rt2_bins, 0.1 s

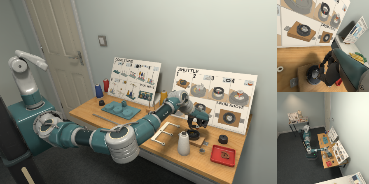R 597 -519 66, 0 -2 -100, 85 -53 1, 6, tips 18 31 107, 18 61 109, 6 44 64, -10 40 57, -21 40 52. Base. Camera -57 -882 664, 57 68 -46, 73 -68 -10

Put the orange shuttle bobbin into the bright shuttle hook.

0 124 130 125 128 128 131 255 128 128 128 128 128 128 128 128 128 128 128 128 128 128 128 128 128 128
